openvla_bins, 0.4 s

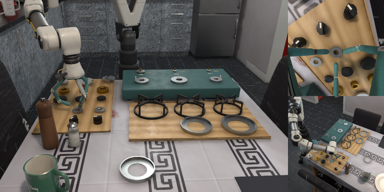R -272 55 1098, 0 90 43, -59 -35 72, 48, tips 0 -30 168, 27 15 168, -26 15 168. Base. Camera 549, 1 -90 -44

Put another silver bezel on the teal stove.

128 146 138 128 128 128 70 128 128 128 128 128 128 128 128 128 128 128 128
